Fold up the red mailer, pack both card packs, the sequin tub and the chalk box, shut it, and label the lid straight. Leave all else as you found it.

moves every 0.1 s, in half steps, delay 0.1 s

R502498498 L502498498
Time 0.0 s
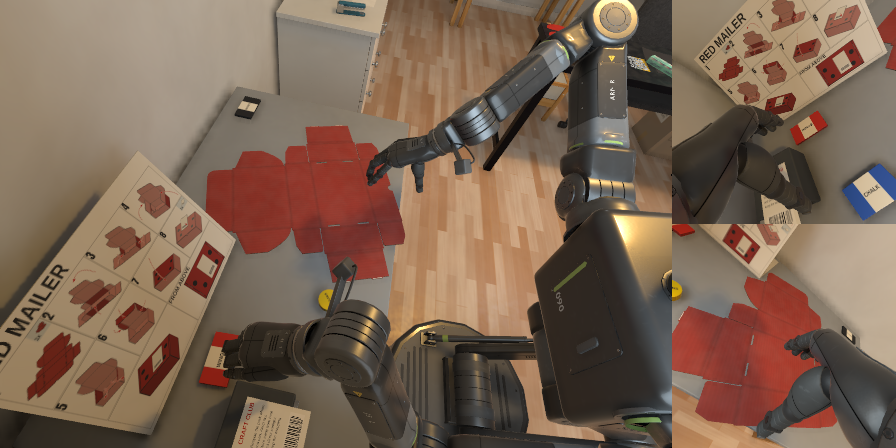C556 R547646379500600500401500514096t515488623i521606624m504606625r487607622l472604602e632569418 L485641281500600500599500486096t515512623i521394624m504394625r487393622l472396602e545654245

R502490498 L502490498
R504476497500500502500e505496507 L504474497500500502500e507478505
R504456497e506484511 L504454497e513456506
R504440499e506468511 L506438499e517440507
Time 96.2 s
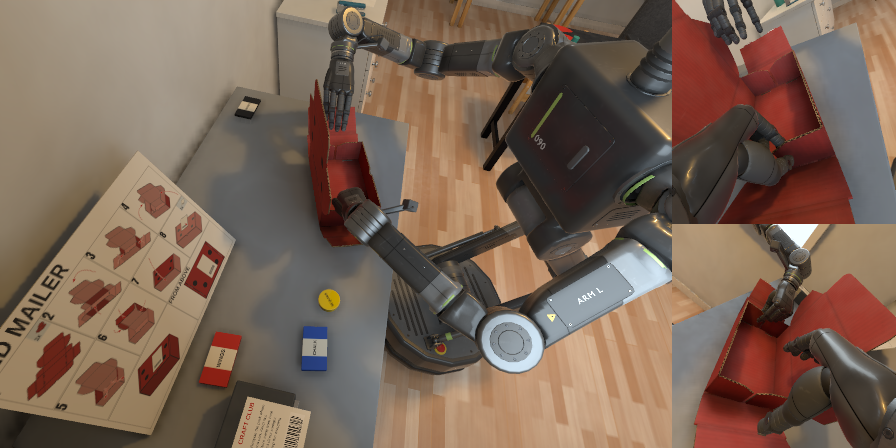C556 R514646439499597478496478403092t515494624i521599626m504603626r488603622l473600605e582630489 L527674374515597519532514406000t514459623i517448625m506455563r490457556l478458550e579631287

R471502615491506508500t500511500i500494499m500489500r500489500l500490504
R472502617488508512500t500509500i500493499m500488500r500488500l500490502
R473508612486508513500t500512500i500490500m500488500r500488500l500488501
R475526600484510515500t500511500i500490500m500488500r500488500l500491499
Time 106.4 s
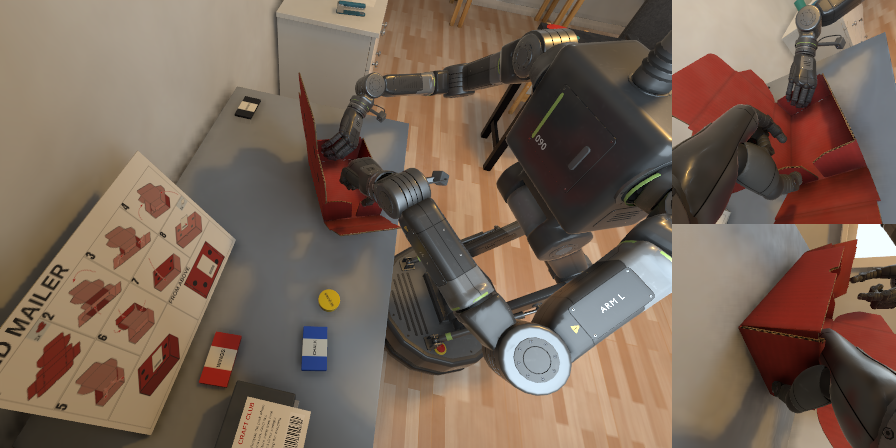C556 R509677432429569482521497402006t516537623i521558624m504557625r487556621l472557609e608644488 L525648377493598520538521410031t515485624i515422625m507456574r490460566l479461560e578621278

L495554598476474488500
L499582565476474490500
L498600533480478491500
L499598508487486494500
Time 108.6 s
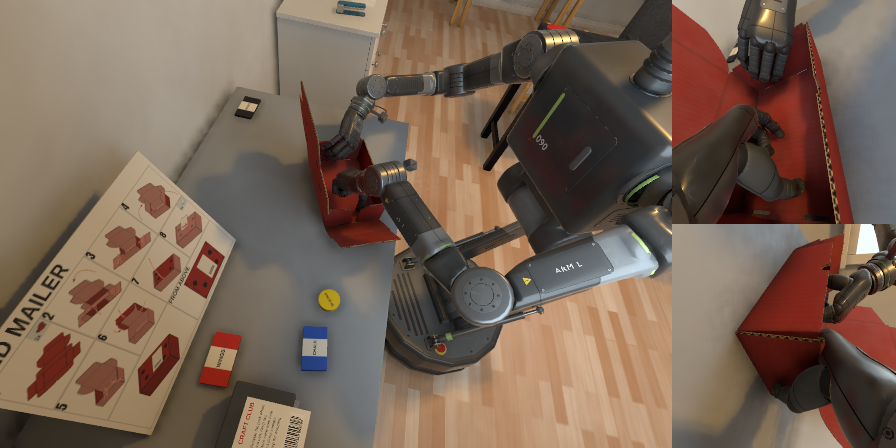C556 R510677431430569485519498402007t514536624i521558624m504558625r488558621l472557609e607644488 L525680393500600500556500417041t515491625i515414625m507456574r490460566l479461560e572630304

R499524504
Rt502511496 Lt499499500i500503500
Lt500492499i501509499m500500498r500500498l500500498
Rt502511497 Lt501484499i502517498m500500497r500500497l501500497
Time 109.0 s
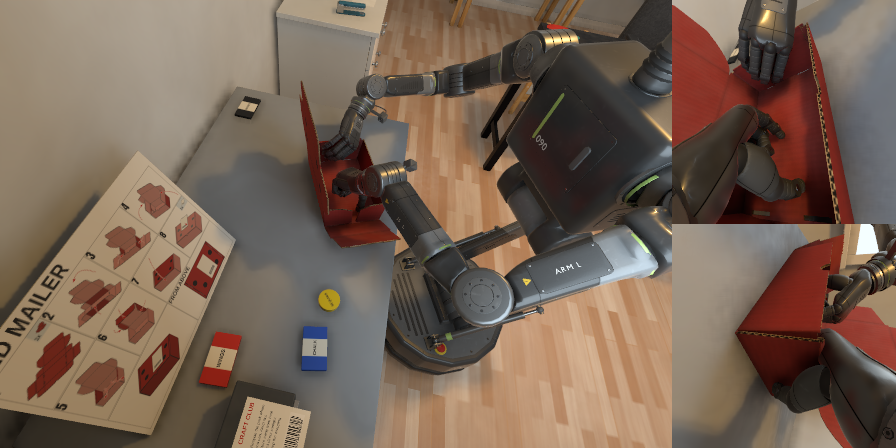C556 R510677431430569484519498402007t514535623i521558624m504558625r488558622l472557609e607644488 L525680393500600501556501417041t515492625i515416626m507456574r490460566l479461560e572630303

Lt501481498i502519498m500500497
R499520506495490505500t503518493i499493497m501495498r500497499l501498500 Lt500488499i501508499m500500497r500500497l501499497
R499510506496486503500t504526489i499489496m501493497r500496499 Lt500494500i500496501m500500497r500500497
R499502508494484501500t504527488 L496514503t499498500i499490501m500500497l500500498
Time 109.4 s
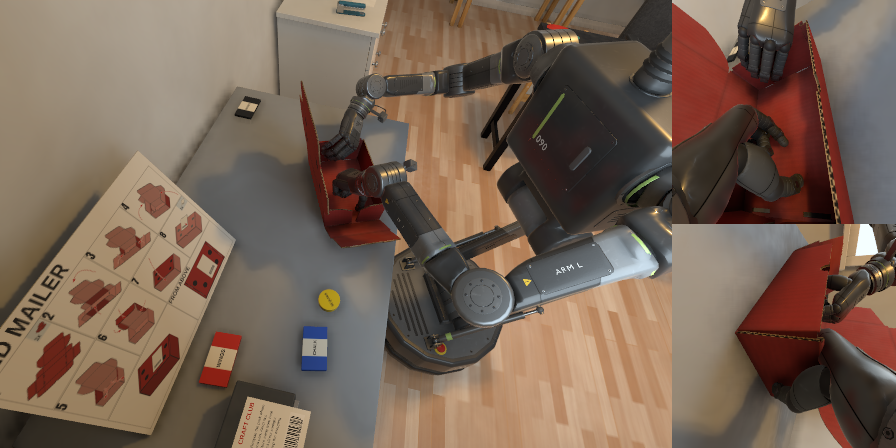C556 R510677431430570483521497402007t515535624i520557624m504557625r487557622l472557610e607644488 L525680393500600500556500417027t516486624i516431624m507456570r491460562l479460556e572630303

R499496506491486497500i500489496 Lt499501500i499490501m500500497r499500497l500500498
R499494504489486496500t504528488r501497499 Lt499502500i499489501r499499499
R498492500487484494500l500500499 Lt498503500i499489501m500499500l500499500
R500492498487486496500t503527488l499499499 L501514494500498500500t498503500m500500502r500499502l500500502
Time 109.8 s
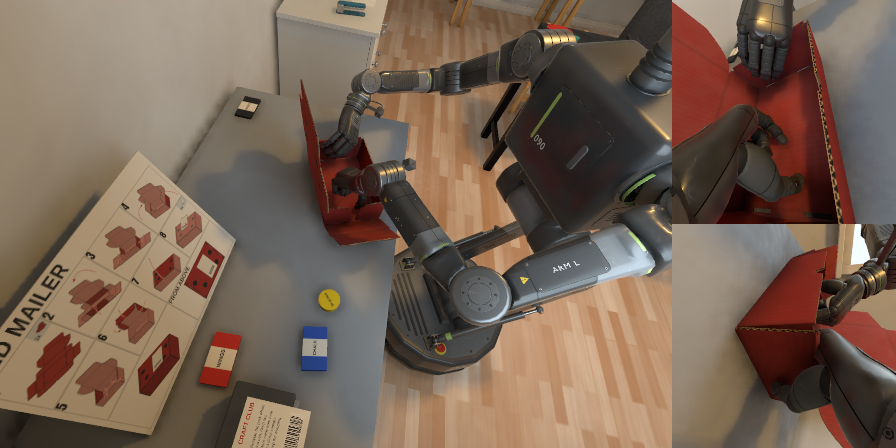C556 R509676433435572476528493404004t516536624i521555624m505556624r488556621l473557609e604643489 L524680394500600500556500417030t517486624i516426624m507456567r490459559l479460554e572630303

R500492498t502524490i499493497m500496498r500497499 Li499490501m500500503r500500503
Rt502527488i499491496m500495498 Lt498504501m500501503l500501502
Rl500498500 Li499491501m500500503r500500502l501501502
Lr500500502
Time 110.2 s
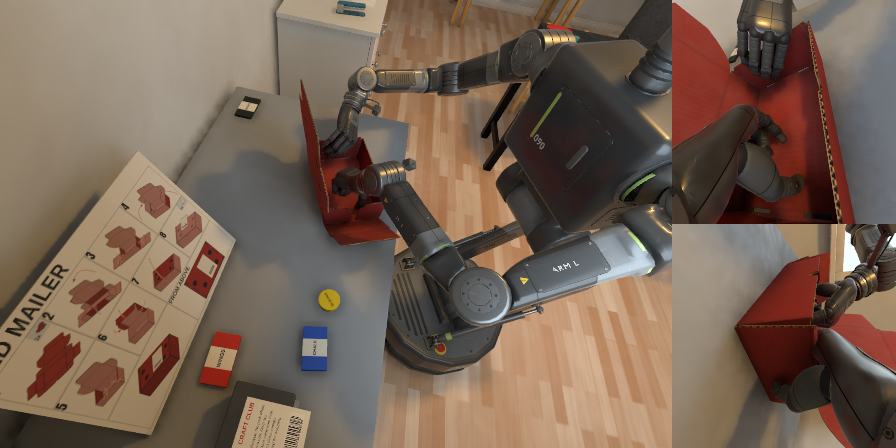C556 R509676433436572473530491405004t516536624i520555624m505556624r488556622l473557609e603643488 L524680394500600501556501417032t517487624i516423625m507457570r490459562l478460556e572630303

R502496498 Li500494500m500500502
R502502500501500504500 Ll500500501
R502510502503504508500 Lr500500501
R502518502507506507500r500496499
R502524500509508505500 Lm500500501
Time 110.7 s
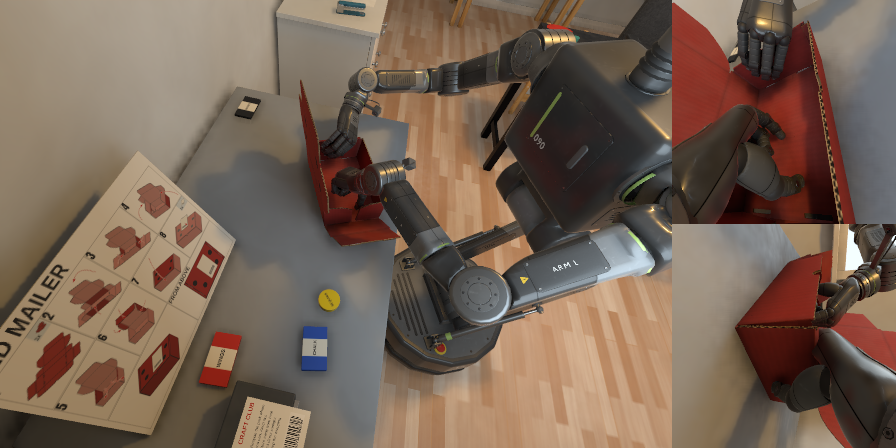C556 R509676433435571475529493404004t516536624i520555624m504556624r488556622l473557610e604643488 L524680394500600500557500418035t517487625i515417625m507457572r490459564l479461558e572630303

R504528497509510507500r501495498
R504530497508512509500t502525489r501494498
R504530497505508507500t504525488r501495498l500499499 Lt499505500r500500501
hold
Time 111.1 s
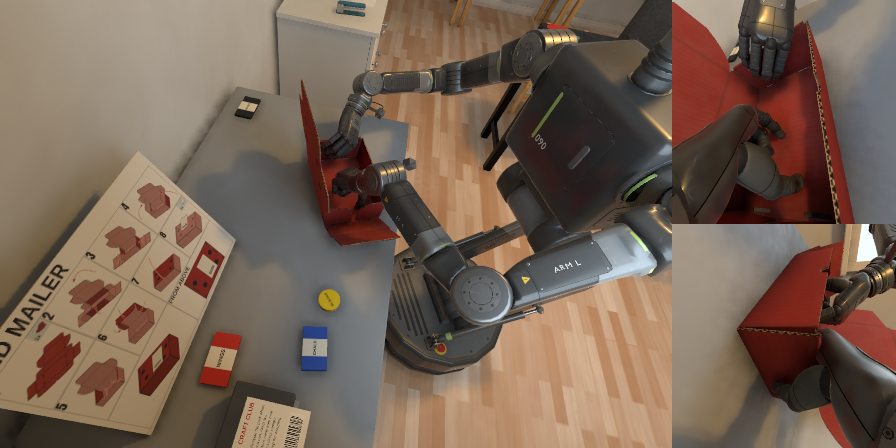C556 R509677433431571483523499403004t514537623i520556624m504556625r487556622l472557610e606642489 L525680394500600500557500418035t516486625i515416625m507457573r490459564l479461558e572630303

hold
R502530498t504522491i500492497r500496498
R502532498502502502500t503517493i500495498m500496498r500497499
Rt502513496i500497499m500497499
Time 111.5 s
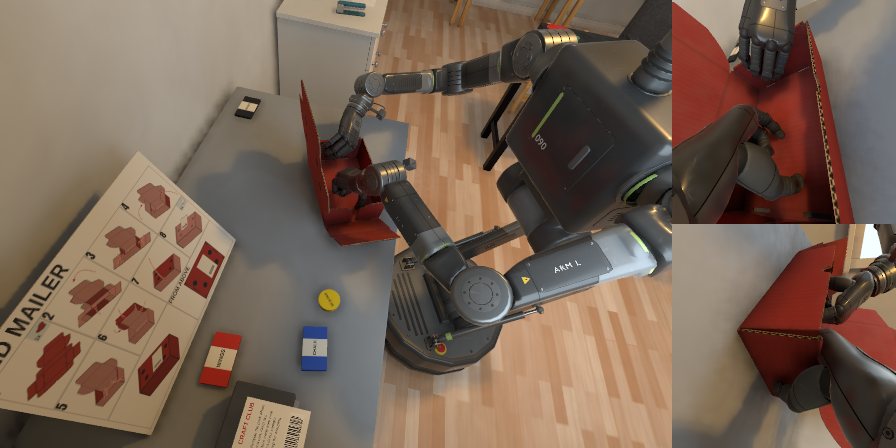C556 R509677433430570485522500402004t514537623i520556624m504556624r487556622l472557609e606643489 L525680394500600500557500418035t516486624i515416625m507457573r490459565l479461558e572630303

R500532498503502504500t503510497i500498500m500498500r501498499
Rt503508498i500499500m500498500
Rt503507498m500498499l501500500
R502526500499500504500t503506498i500499499m500499499r500498499
